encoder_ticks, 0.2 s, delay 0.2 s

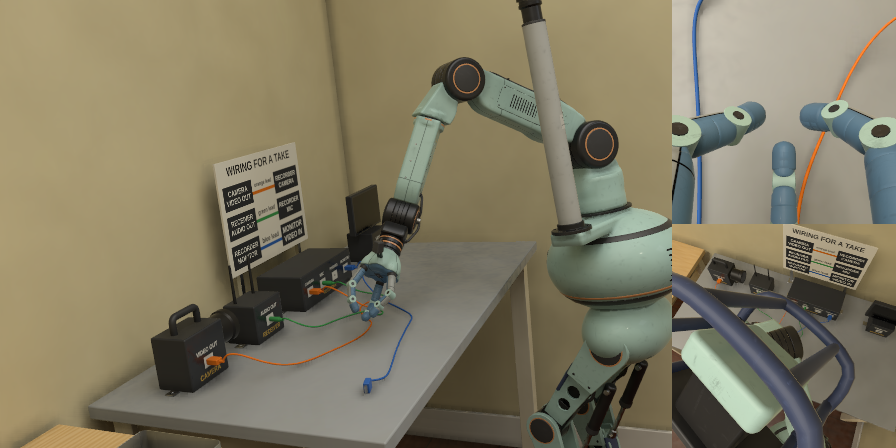R joints -64 49 101 117 24 -54, 155 645 86, -14 72 -68, 99 10 -10, 27, tips 0 -23 147, 18 11 147, -18 10 147. Torso joints 280. Base. Camera -947 1654 587, 74 -64 -20, -67 -73 -12
1320,2604,3193,3385,2324,1433,27,0,-23,147,18,11,147,-18,10,147,280,0,0,2048

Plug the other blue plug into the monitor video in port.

1246,2689,3005,3028,2320,1717,27,0,-23,147,18,11,147,-18,10,147,280,0,0,2048
